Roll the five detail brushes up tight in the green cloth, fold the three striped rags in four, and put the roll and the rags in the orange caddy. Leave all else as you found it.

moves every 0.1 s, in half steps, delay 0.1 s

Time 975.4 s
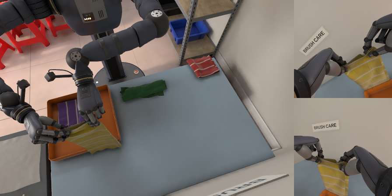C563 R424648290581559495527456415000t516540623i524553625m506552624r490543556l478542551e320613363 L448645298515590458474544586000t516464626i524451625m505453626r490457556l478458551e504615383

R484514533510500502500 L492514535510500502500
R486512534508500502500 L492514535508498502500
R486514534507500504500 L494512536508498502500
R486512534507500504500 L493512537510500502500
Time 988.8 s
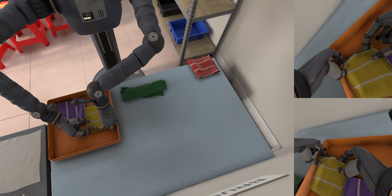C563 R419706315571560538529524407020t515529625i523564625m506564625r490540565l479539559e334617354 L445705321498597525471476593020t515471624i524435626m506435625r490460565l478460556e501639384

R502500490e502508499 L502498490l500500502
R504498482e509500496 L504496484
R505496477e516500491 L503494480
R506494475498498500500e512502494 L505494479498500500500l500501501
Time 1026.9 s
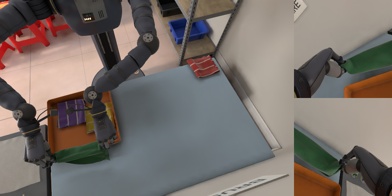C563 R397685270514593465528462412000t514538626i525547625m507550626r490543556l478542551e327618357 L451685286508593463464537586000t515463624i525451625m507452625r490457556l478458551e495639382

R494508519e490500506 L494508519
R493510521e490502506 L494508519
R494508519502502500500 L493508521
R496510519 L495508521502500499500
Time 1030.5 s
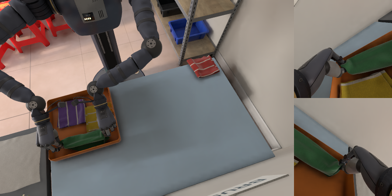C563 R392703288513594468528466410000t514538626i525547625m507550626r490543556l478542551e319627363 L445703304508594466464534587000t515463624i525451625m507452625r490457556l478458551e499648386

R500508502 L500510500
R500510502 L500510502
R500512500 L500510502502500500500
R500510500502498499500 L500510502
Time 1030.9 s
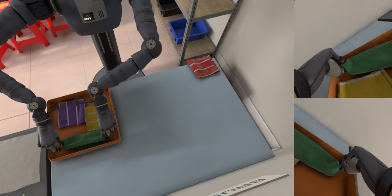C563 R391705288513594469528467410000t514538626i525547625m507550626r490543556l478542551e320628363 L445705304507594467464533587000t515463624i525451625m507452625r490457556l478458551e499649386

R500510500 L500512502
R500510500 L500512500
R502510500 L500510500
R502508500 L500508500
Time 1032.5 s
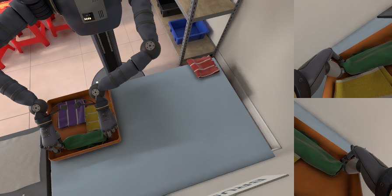C563 R392710288514594470528467410000t514538626i525547625m507550625r490543556l478542551e321630363 L445710304506594468464532587000t515463624i525451625m507452625r490457556l478458551e498652387

Rt501488499i500519501m500517500r500498508l501498508 Lt500511500i499483501m500481500r500502506l501503506
Rt502485500i500518500m500517501r500499505 Lt500514501i500483501m500481501l501502507
Ri499515499 Li499487499m500489501r500500503
Ri499506500m500504500r500500502l500500502 Li499494499r500500502
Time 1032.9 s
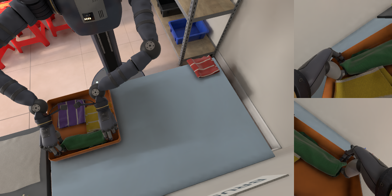C563 R392710288514594470528467410022t515529624i524565626m506567625r490541563l479539558e321630363 L445709304506594468464532587022t515471624i525435626m506433625r490459562l479461558e498652387

Rt500495500i500502500 Lt500505500i499498499r500500502
Rm500499500r500500502 Lr500500502l500500501
Rr500500502 Lt500505501r500500502
hold
R500500500t500496501r500499501 Lt500505501
hold
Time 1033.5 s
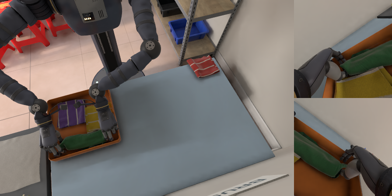C563 R392709288514594470528467410028t515526624i524569625m506568625r490541565l479539560e321630363 L445709304506594468464532587027t515474624i523432625m506431626r490459565l478461560e498652387

R500500500500502502500 L500502500t500505501
L500502502
Rt499497500
Rt499498500
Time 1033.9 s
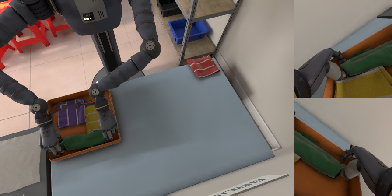C563 R391709288513595470528467410029t515524624i524569625m506568625r490540566l479539560e321630362 L445709304506594468464532587028t515475624i523432625m506431626r490459565l478461560e498652387

R500500500 L500502500
hold
R498498500 L501500502
Rt500499501 L501498502
R500492500 L500494500t499503501
R500486502t500501500 L500488500
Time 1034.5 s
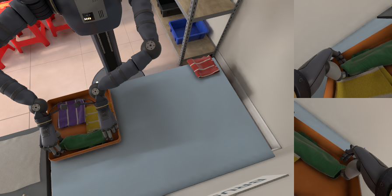C563 R391709288513595470528468410030t515523624i524569625m506568625r490540566l479539560e321630363 L445709304506594468464532587030t515476625i523432625m506431626r490459565l478461560e498651387

R500480502t500502500 L502480500t500499500
R500476502 L502474500t500497499e507482496
R498472500 L501472502t500496499
R498472500e498478500 L501472502
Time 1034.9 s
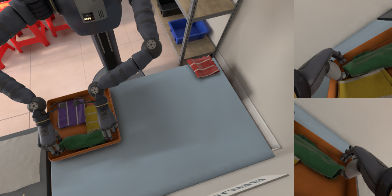C563 R391705288513595470528467410029t515525625i524569625m506568625r490540566l479539560e319628363 L446705304506594468464532587031t515477625i523432625m506431626r490459565l478461560e499649386

R500474502e498478500 L502472500
R500472502e498484501 L504472501502500500500
R499474504e490486508 L503474503
R501476506502498499500 L505474505500502502500
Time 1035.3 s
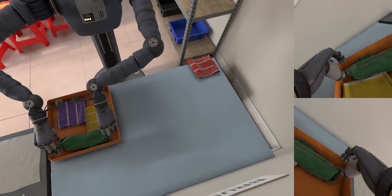C563 R391699288513594470528467410028t515525625i524569625m506568625r490540566l479539560e318624364 L446699305506595468464532588028t515475624i523432625m506431626r490459565l478461560e501646386

R502478509 L509476506500502502500
R504478511503500497500 L511476507501504502500
R503480513505498497500 L512476509501504504500
R501480513505498497500 L512476509501504504500
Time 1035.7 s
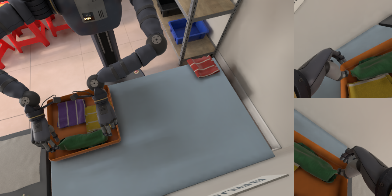C563 R391694290514595472528468409028t515525625i524569625m506568625r490540566l479539560e316621366 L447694306504595468465531588028t515475624i523432625m506431626r490459565l478461560e505644386

R501482513503498497500 L512476509501504502500
R501482513503498497500 L512476509501504502500
R503482513505498497500 L512478509501504502500
R503480513503500497500 L512478509501504502500e523482505
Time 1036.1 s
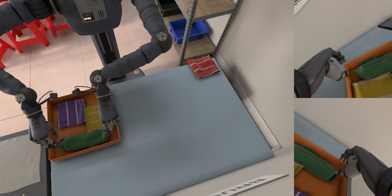C563 R392690293517595474529470409028t515525625i524569625m506568625r490540566l479539560e314619368 L450688308501595469467530590028t515475624i523432625m506431626r490459565l478461560e510641388

R501480515503500497500 L512476509501504504500
R501480515503498497500 L512476509501504504500
R503482513505498497500 L512476509501504502500
R503482513505498497500 L512476509501504502500
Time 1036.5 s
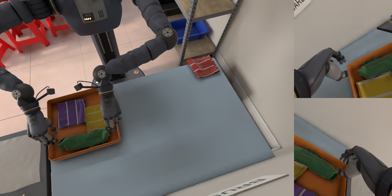C563 R392686296520595477529472408028t515525625i524569625m506568625r490540566l479539560e312618370 L452684310498595470469528591028t515475624i523432625m506431626r490459565l478461560e515638389

R503482513503498497500 L512478509
R502482511503500497500 L513480507501502502500
R502486509503500497500 L509484506501502502500
R501490506 L505488503501502502500
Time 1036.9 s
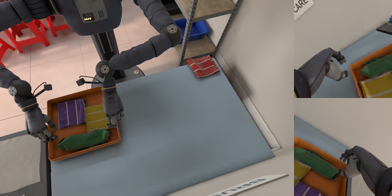C563 R393682299522595480529474408028t515525625i524569625m506568625r490540566l479539560e310616372 L455679312495596471470527592028t515475624i523432625m506431626r490459565l478461560e520636391

hold
R500498502 L502498500
hold
hold
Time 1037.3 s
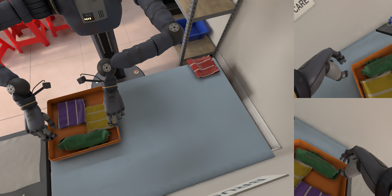C563 R393681300523595480529474408028t515525625i524569625m506568625r490540566l479539560e310616373 L456677312494596472471526592028t515475624i523432625m506431626r490459565l478461560e521635392

hold
R503504503t500506500i500495500m500495500
R505508505
R510514509t500506500i500495500m500495500
R516518512t500506500i500495500m500495500e511498488
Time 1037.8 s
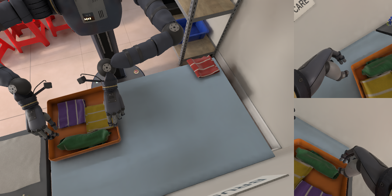C563 R394682300523595480528474408019t515530625i524564625m506564625r490540566l479539560e310616372 L456677312494596472471526592028t515475624i523432625m506431626r490459565l478461560e521635392

R521526517t500505500i500495500m500495500e514502485
R524532520500500502500t500506500i500495500m500495500e514514485
R523538524t500506500i500494500m500495500e514520485 Le499496498
R524536522t500506500i500494500m500495500
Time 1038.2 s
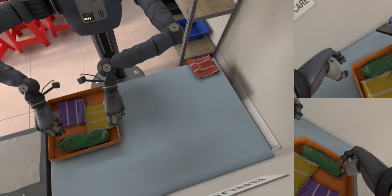C563 R398688304523595480529474408007t515536625i524559626m506558625r490540566l479539560e312618369 L456678312494596472471526592028t515475624i523432625m506431626r490459565l478461560e521635392

R526534522500500502500t500506500i500494500m500495500
R524538522i500494500m500495500
R523536518t500505498i499498499m500499499
R517534514t501510496i498495498m500496498r500500498l500500498
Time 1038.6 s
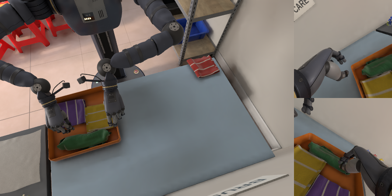C563 R403696309521596480529474408000t515542625i524552626m506553626r490540566l479539560e316622366 L456677312494596472471526592028t515475624i523432625m506431626r490459565l478461560e521634392

R512532509t501511496i498494497m500495497r500500497
R507532506t501507498i500498499m500497499r500500497l501500497
R505530503t501505499i500500499m500499500r500500497
R506528501t501504499r500500497l501501498e512510491
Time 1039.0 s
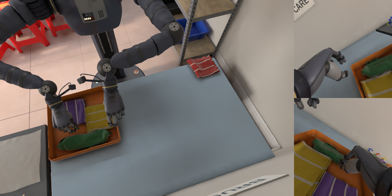C563 R406703311521596480529474408000t514542624i523549625m507552625r490540563l479539557e319626364 L456677312494596472471526592028t515475624i523432625m506431626r490459565l478461560e521634392

R504526499i500501500r500501498
R504522501t501504499i501502500r500501500
R502518500i501502500r500500501l500500501
R500512500r500500502l500499501
